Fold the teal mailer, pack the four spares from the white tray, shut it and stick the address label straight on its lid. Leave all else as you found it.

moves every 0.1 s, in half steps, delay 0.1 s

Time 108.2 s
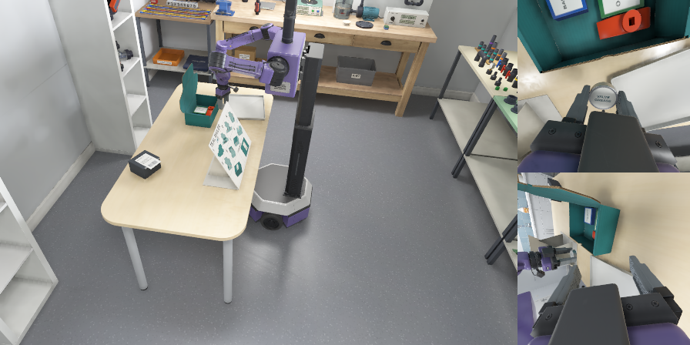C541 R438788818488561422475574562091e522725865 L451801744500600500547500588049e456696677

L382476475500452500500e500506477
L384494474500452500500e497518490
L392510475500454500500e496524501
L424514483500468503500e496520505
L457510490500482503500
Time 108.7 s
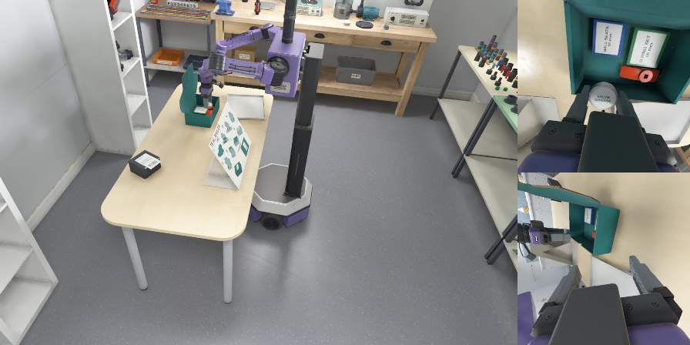C541 R438788818488562422475574562091e523725865 L430799740501600500519500598049e455698674

hold
hold
hold
hold
L500544500
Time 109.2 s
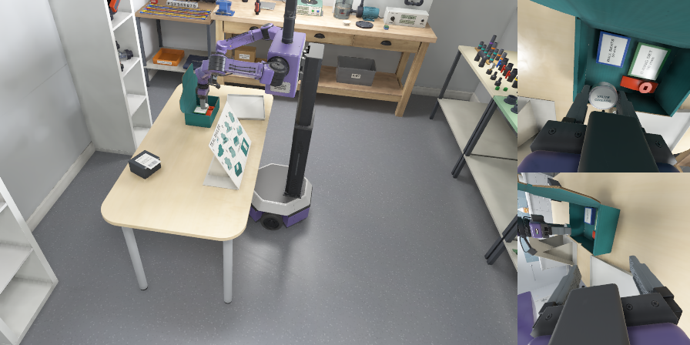C541 R438788818488561422475574562091e523725865 L427800739500600500514500599049e455699674

L498588501
L500626500e492582532
L498630501e497590532
L500608500
L502576499
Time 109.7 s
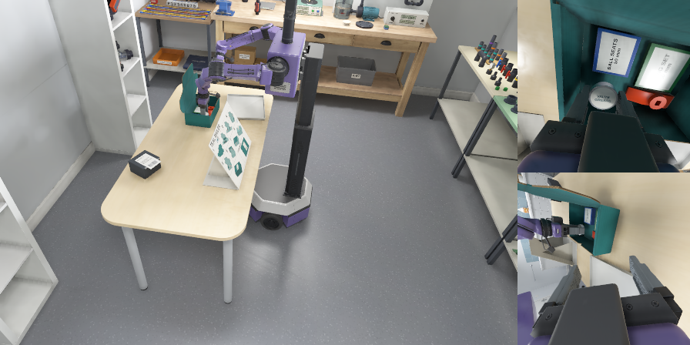C541 R437788818488562422475574562091e523725865 L426820739501600499514500599049e454713680

L502540499
L502518499
hold
hold
hold
